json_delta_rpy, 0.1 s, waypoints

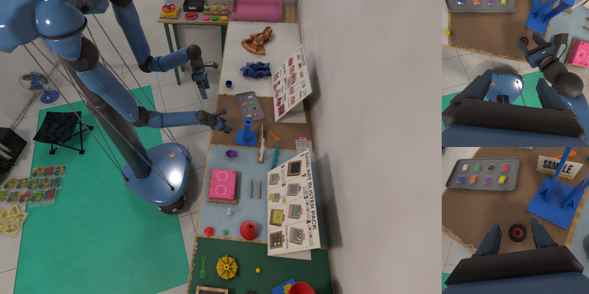R 559 32 50, 57 37 -73, 55 -84 0, 62. L 437 110 242, 21 -20 -96, 0 -98 20, 94. Base. Camera 621 -864 1191, -6 54 -84, 100 8 -3

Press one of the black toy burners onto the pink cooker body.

{"right": {"position": {"x": 1.1, "y": -1.3, "z": -30.5}, "rotation": {"roll": 0.1, "pitch": 0.2, "yaw": -0.2}}, "left": {"position": {"x": 0.3, "y": 0.1, "z": -0.2}, "rotation": {"roll": 0.1, "pitch": 0.0, "yaw": 0.0}}}
